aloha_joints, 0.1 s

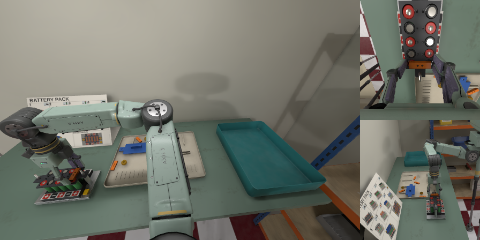R joints 3 106 -86 98 -73 91 7, 568 381 107, 0 0 -100, 100 -2 0, 62. Torso joints 613. Base. Camera 243 -11 559, 81 -10 -58, -12 -99 0
[0.045, 1.854, -1.506, 1.709, -1.280, 1.593, 0.126, 0.52, 0.613, 0.000, 0.000, 0.000]

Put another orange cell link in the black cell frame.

[0.050, 1.877, -1.478, 1.695, -1.254, 1.620, 0.117, 0.52, 0.613, 0.000, 0.000, 0.000]
